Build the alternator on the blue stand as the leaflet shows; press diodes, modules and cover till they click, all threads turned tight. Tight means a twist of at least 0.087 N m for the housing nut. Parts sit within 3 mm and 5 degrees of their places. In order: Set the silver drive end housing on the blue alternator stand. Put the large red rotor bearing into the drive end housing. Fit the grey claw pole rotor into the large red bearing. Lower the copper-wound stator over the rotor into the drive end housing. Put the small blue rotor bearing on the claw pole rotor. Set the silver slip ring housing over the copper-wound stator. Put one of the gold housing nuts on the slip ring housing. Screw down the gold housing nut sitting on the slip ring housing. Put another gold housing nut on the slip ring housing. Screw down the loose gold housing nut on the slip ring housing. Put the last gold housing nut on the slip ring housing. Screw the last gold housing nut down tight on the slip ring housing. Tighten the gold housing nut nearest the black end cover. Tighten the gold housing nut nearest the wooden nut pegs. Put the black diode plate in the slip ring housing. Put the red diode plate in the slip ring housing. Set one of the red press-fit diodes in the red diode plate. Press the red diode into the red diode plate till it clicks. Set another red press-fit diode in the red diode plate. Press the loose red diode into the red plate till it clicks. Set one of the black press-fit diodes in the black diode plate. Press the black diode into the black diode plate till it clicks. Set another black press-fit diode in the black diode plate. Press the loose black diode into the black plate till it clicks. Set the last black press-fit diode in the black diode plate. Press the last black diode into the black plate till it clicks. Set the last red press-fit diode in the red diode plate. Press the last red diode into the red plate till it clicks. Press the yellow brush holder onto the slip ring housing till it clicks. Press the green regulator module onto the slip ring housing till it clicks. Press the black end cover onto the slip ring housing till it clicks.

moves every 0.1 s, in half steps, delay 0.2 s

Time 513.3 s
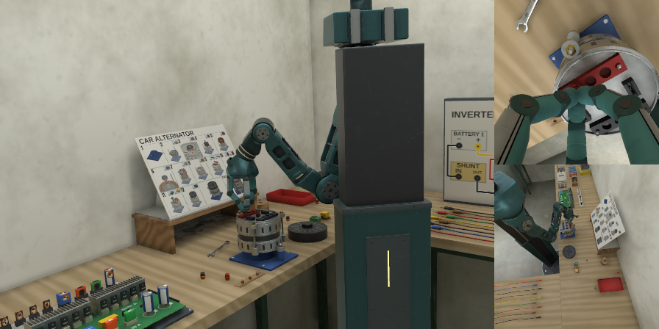C510 R493594610499600499596501473000t500492651i508504651m493504651e556583613

Ri503502501m497502501
hold
hold
hold
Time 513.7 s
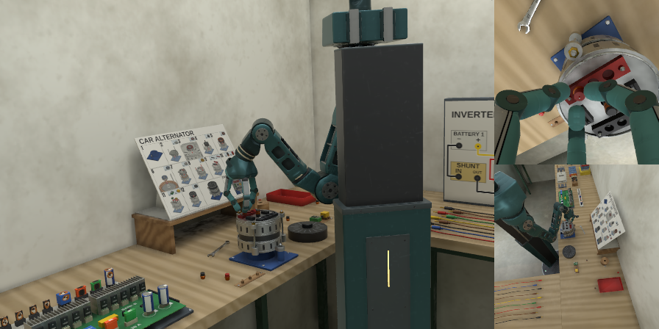C510 R493594610498600500596501473019t500483653i516509653m484509652e556583613

R500492500
R500482500501500498500
R500476500
R500476500
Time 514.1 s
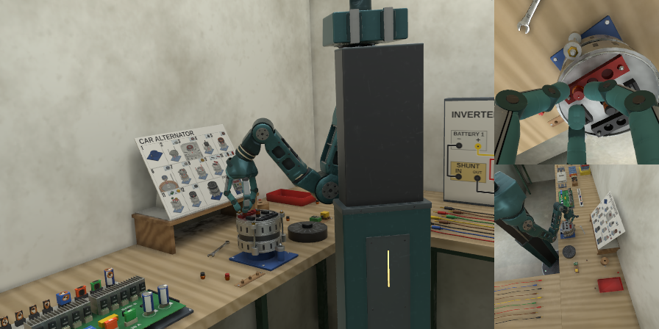C510 R493592610499600500596501473019t500483653i515509653m485509653e555583612

R500484500
hold
hold
R498498521499508498500
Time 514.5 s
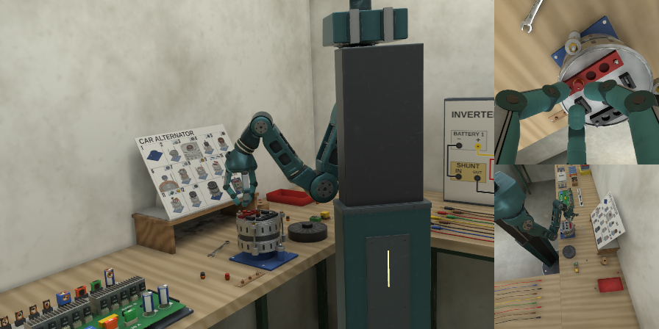C510 R493588610499600500596501473019t500483653i515509653m485509653e552581612

R494494547499516498500t500498500i501501500m499501500
R492490579500526500500
R494486601500532500500
R495484613500536500500
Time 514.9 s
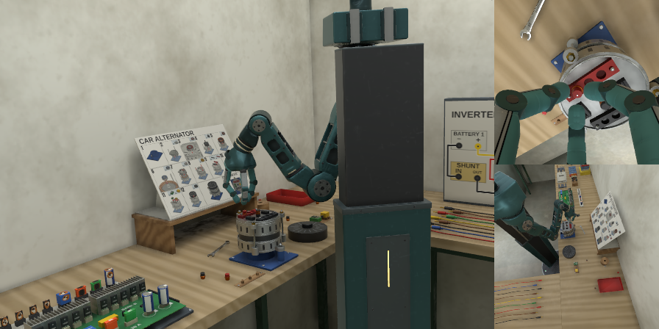C510 R492587617500600500594500465020t500482653i516509653m484509653e550581615

R499486618502536499500
R503486619502536499500
R507484618502536499500
R511484617502536499500
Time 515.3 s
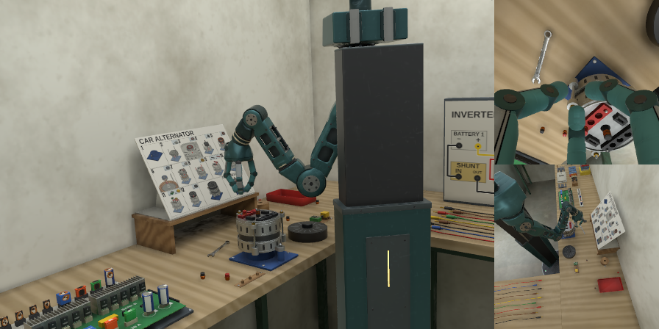C510 R491584642500600500581499442022t500481653i516509653m484509653e545578625

R513486617502536499500
R517486616502534501500
R521484616502534501500
R525484615502534499500
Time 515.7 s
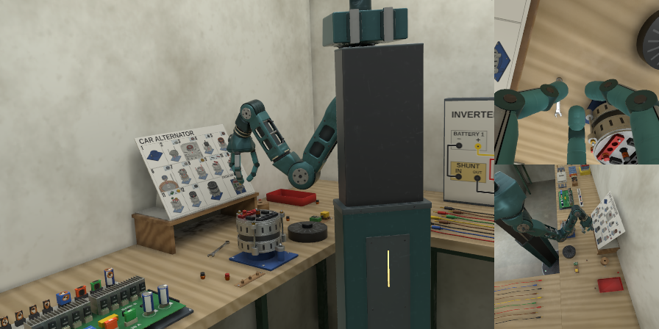C510 R493581668501600500562499422022t500481653i516509653m484509653e542574638

R527486615502534499500
R531486614502532499500
R537486612502532499500
R540486609502534499500
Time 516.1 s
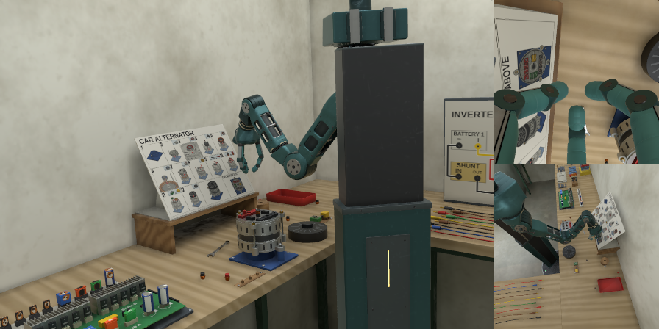C510 R499578693501600500540499409022t500481653i516509653m484509653e541568651

R542486609500534500500
R546486608500532500500
R550486607502532501500
R552486600504530501500
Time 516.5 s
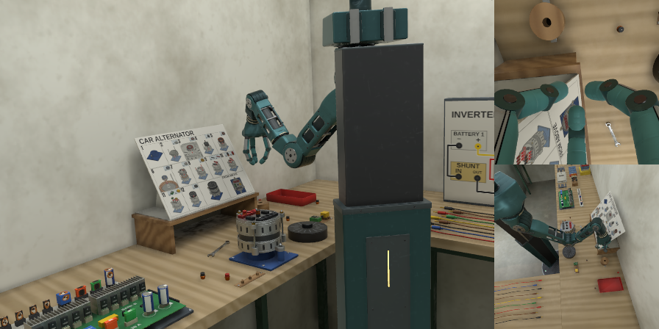C510 R508575717501600499516499401022t500481653i516509653m484509653e543560665

R549486588502528499500
R536490565502520499500
R524494543502514499500
R512496520
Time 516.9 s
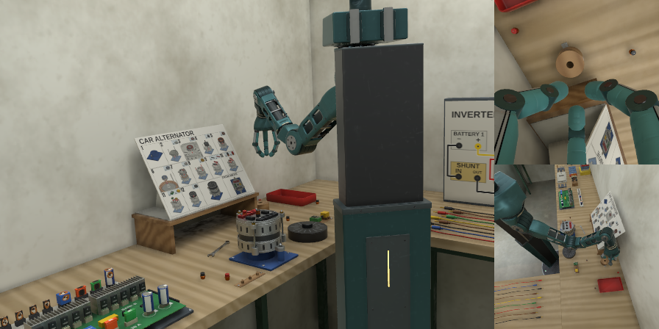C510 R518572738500600499495499400022t500481653i516509653m484509653e546552676

R504498505
hold
hold
hold
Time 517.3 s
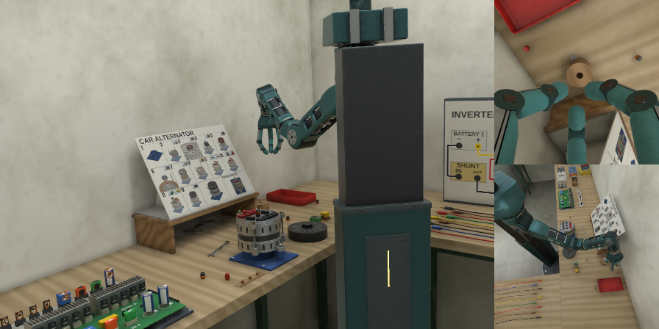C510 R521572742501600500490500400022t500481653i516509653m484509653e547551677

hold
R500506500
R500518500e500518500
R499532498e500534500
R500544500e500544500
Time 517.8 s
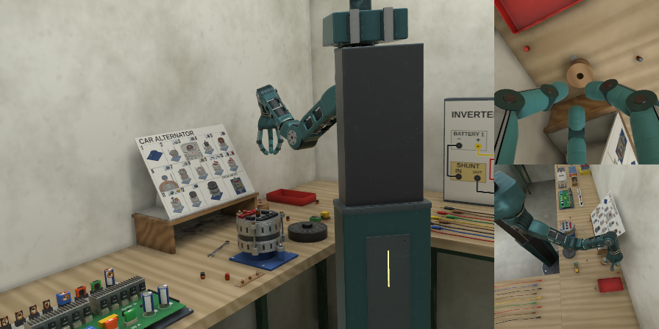C510 R521573742501600500490500400022t500481653i516509653m484509653e547552677

R500550500e501546498
R500552500e501546498
R500544500e500542500
R500540500e500542500
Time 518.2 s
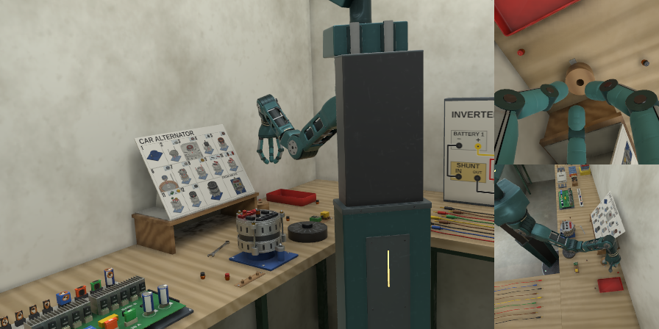C510 R520584742501600500490500400022t500481653i516509653m484509653e547562677

R500538500e500542500
R500542500e500544500
R500546500e500544500
R500544500e500542500
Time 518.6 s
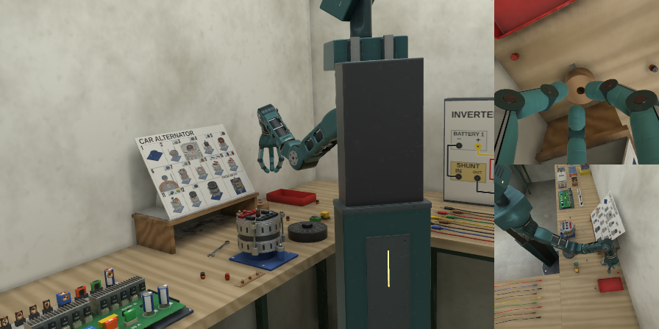C510 R520593742501600500490500400022t500481653i516509653m484509653e547571677

R500540500e500542500
R500540500e500542500
R502542499e500542500
R502538499e500540500
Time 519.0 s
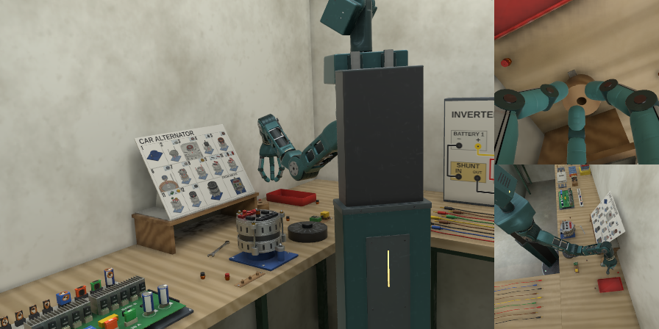C510 R520603742501600500490500400022t500481653i516509653m484509653e547581677

R500530500e499536502
R500516500e497524505
hold
hold
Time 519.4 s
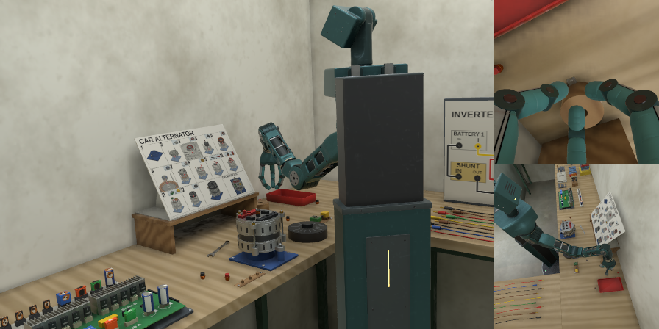C510 R521609742501600500491500400022t500481653i516509653m484509653e547588677

R500500500
hold
hold
R491508519503498503500
R482514540506494509500
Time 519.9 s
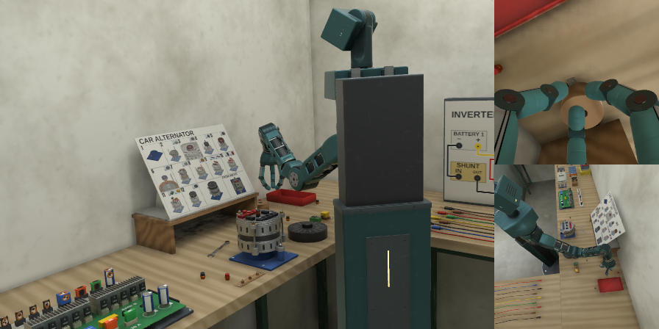C510 R521609742501600500490500400022t500481653i516509653m484509653e547588677

R470520566512490515500
R463526585517488518500
R461528592520488519500
R462526589520488519500
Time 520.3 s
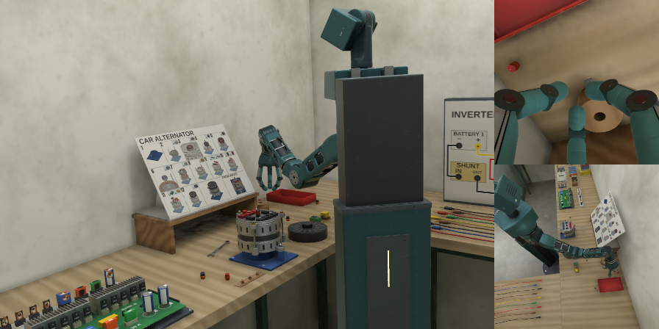C510 R515613753493600506496506400022t500481653i516509653m484509653e548585681

R469520569516490514500
R479512545511494509500
R489506522506498507500
hold
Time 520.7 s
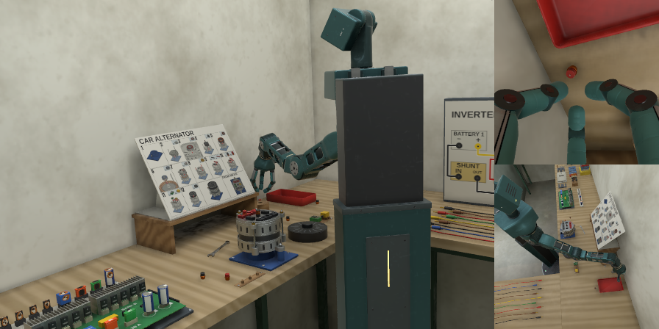C510 R508618769481597516502517401022t500481653i516509653m484509653e548577685

hold
hold
R500520500502498499500
R501540502
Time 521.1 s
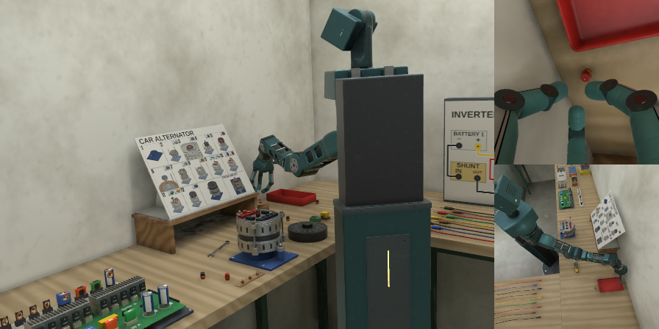C510 R507618771479596517502518402022t500481653i516509653m484509653e548577686

R500544500
R501534502
R500530500
R500526500
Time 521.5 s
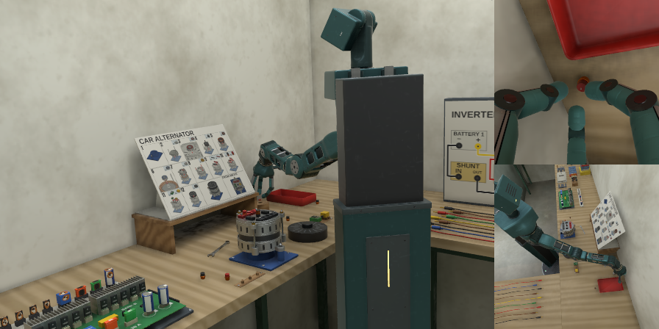C510 R507625771479596518503519402022t500481653i516509653m484509653e549579685

R500514500
R500504500
hold
hold
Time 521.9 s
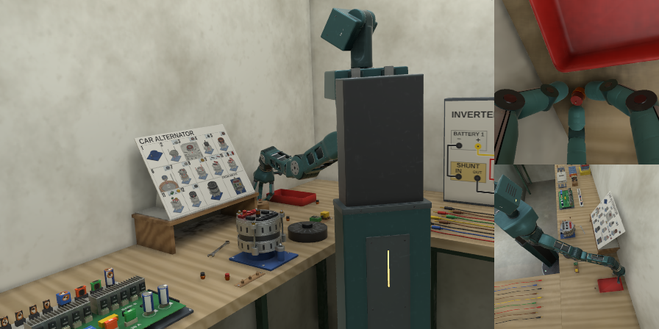C510 R507629771479596518503519402022t500481653i516509653m484509653e549579685

Rt500506500i495497500m505497500
hold
Rt500506500m505497500
Rt500506499i495497499m506497499
Rt500502499i498499499m503498499
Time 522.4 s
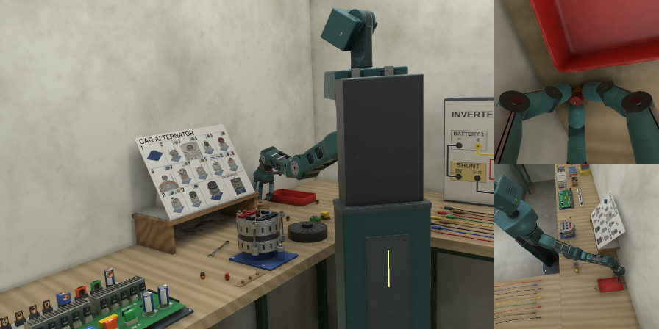C510 R507629771479596518503519402012t500486653i513507653m487507653e549579685

Rt500505497i493496496m508496496
Rt500509495i488493493m513493492
Rt500511494i486492491m515491490
hold
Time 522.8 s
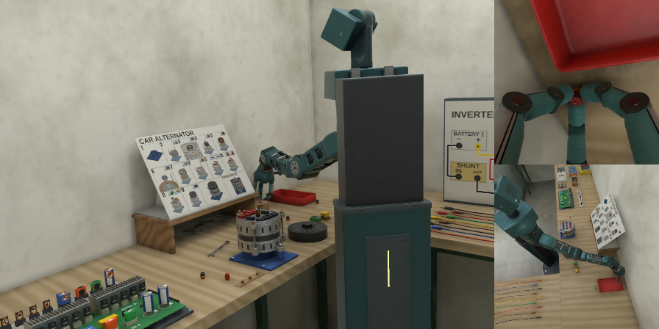C510 R507629771479596518503519402009t500488652i511506652m489506653e549579685

Ri488493493
Rm514492492
hold
hold
R500496500
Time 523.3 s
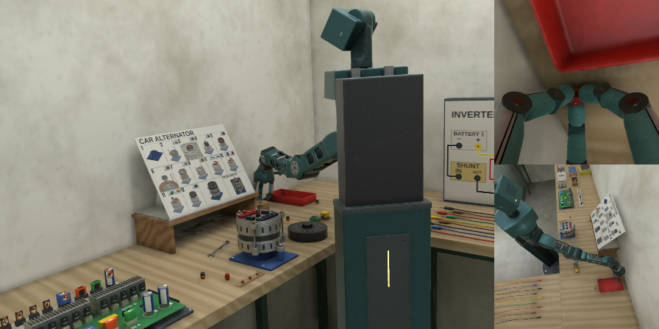C510 R507629771479596518503519402008t500488652i510506652m489506652e549579685

R500492500
R500488500
R500486500
R503478495
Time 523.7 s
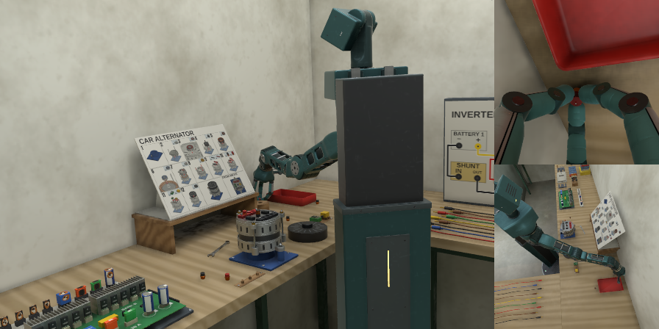C510 R507628771479596518503519402008t500488652i510506652m489506652e549579685

R506472490499502498500
R514468469496504495500
R523468446492504494500
R533474425489506491500
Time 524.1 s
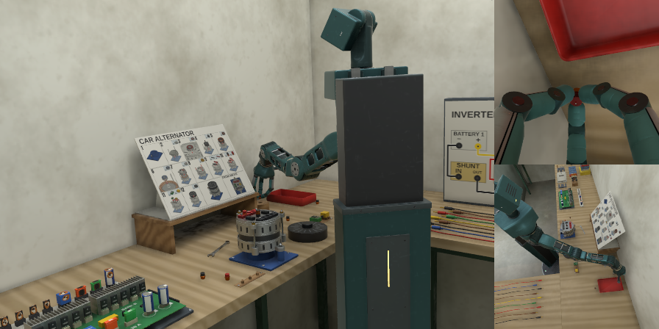C510 R508622768481597518502518402008t500488652i510506652m489506652e549582683

R541484408486508487500
R546494401484510486500
R547500398484510486500
R545502405486510485500
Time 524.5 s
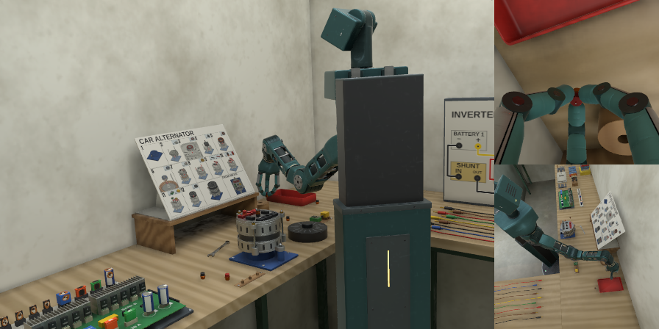C510 R517618750489599510497510401008t500488652i510506652m489506652e551594675

R539506415486508487500i489494494m514491491
R530506434489506491500
R520506457492504492500
R511504478
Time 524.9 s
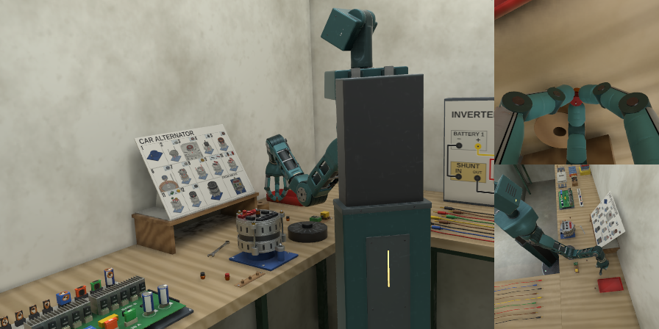C510 R526619731498600503492502400008t500488652i510506652m489506652e553602667

hold
hold
hold
R500496500m514491491
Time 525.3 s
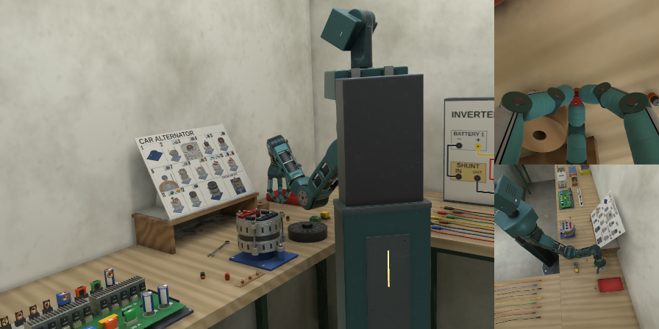C510 R527620729500600500491500400008t500488652i510506652m489506652e553603666

R500490500m514491491e500488500
R500480500m514490491e499478498
R500472500m514490491e499470498
R500464500m514490491e500464500
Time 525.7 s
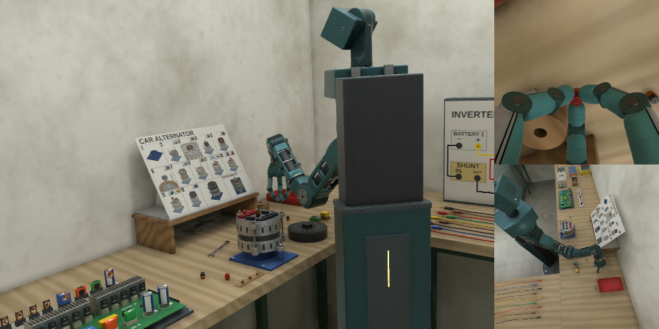C510 R527617729500600500491500400008t500488652i510506652m489506652e553600666

R500454500m514490491e499456502
R500446500m514490491e497452505
R500450500m514490491e499454502
R500454500m514490491e500456500
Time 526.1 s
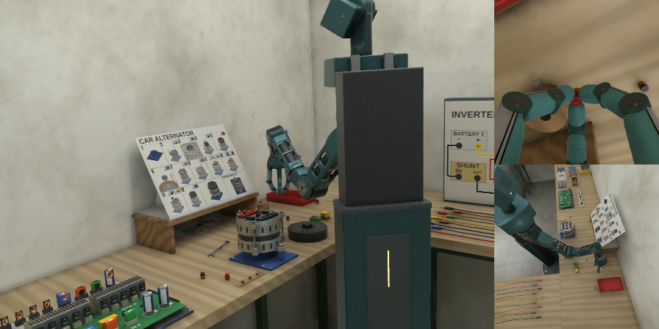C510 R527607729500600500491500400008t500488652i510506652m489506652e552591667

R500458500m514490491e500458500
R500460500m514490491e500460500
R500460500m514490491e500460500
R500462500m514490491e500460500
